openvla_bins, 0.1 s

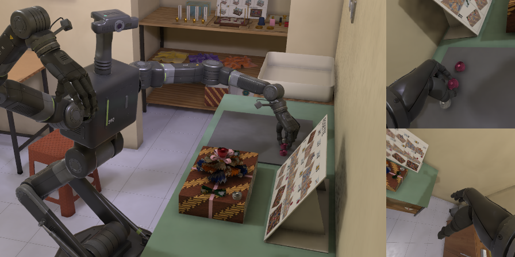R -296 -65 1220, -1 89 45, 87 23 -43, 96, tips 15 -12 123, 21 106 124, 4 106 125, -13 107 122, -28 104 102. L 378 67 1993, -1 89 45, -58 -37 72, 14, tips 15 -26 124, 16 -66 125, 6 -43 69, -10 -40 61, -21 -40 55. Base. Camera 977, 1 -89 -45

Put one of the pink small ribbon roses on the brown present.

128 128 128 128 128 128 255 128 128 128 128 128 128 128 128 128 128 128 128 128 128 128 128 121 124 128 128 128 0 128 128 128 128 128 128 128 128 128 128 128 128 128 128 127 128 128 128
